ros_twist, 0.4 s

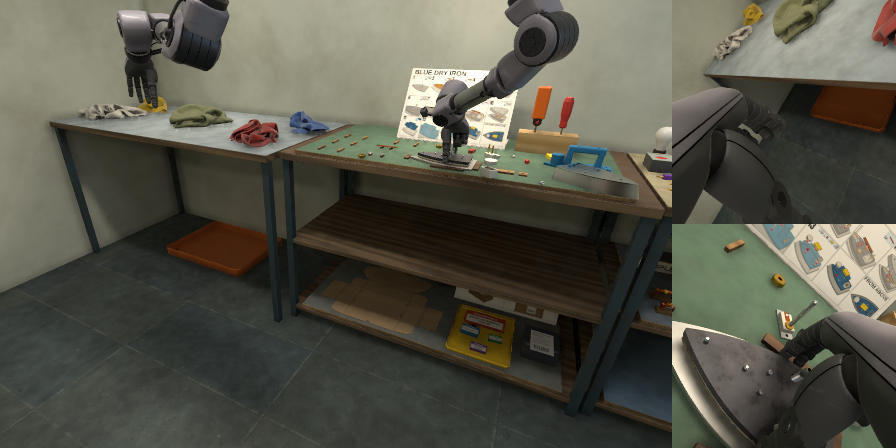R 185 -403 818, -4 -3 -100, 59 -81 0, 89, tips 15 -5 125, 25 98 126, 5 101 126, -12 43 56, -28 40 51. L 592 425 984, 0 0 -100, -100 0 0, 96, tips 15 12 123, 26 -105 124, 5 -106 125, -16 -106 122, -40 -102 103. Base. Camera -704 487 1141, 80 -42 -43, -47 -88 1

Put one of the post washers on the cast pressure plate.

right_twist: {linear: {x: 0.000, y: 0.000, z: 0.000}, angular: {x: 0.00, y: 0.00, z: 0.00}}
right_gripper: {position: 0.096}
right_thumb: {thumb_x: 0.000, thumb_y: -0.005, thumb_z: 0.000}
right_index: {index_x: 0.000, index_y: 0.007, index_z: -0.003}
right_middle: {middle_x: 0.000, middle_y: 0.000, middle_z: 0.000}
right_ring: {ring_x: 0.000, ring_y: -0.003, ring_z: 0.016}
right_little: {little_x: 0.001, little_y: -0.002, little_z: 0.012}
left_twist: {linear: {x: 0.000, y: 0.000, z: 0.000}, angular: {x: 0.00, y: 0.00, z: 0.00}}
left_gripper: {position: 0.096}
left_thumb: {thumb_x: 0.000, thumb_y: 0.000, thumb_z: 0.000}
left_index: {index_x: 0.000, index_y: 0.000, index_z: 0.000}
left_middle: {middle_x: 0.000, middle_y: 0.000, middle_z: 0.000}
left_ring: {ring_x: 0.000, ring_y: 0.000, ring_z: 0.000}
left_little: {little_x: 0.000, little_y: 0.000, little_z: 0.000}
cmd_vel: {linear: {x: 0.000, y: 0.000}, angular: {z: 0.000}}
